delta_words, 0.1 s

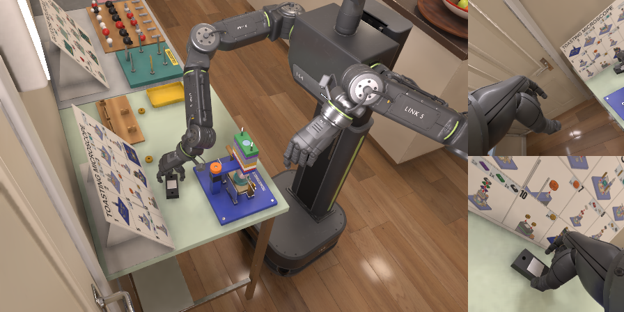R -136 997 733, 1 100 0, -99 1 -16, 35, tips 12 6 105, 12 71 105, 6 36 62, -8 34 55, -18 33 50. L 182 626 528, 0 100 0, 84 0 55, 33, tips 13 -8 105, 12 -70 105, 5 -37 62, -9 -34 56, -18 -32 50. Base. Camera 1046, 5 76 64, 100 -6 0

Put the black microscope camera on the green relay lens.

R down 24 away 1 tipaway 0 open 1t500500500i500500500m500500499r500500500l501500499 L right 0 tipaway 0 close 1t500500500i500500500m500500500r500500500l501500499 B500500500
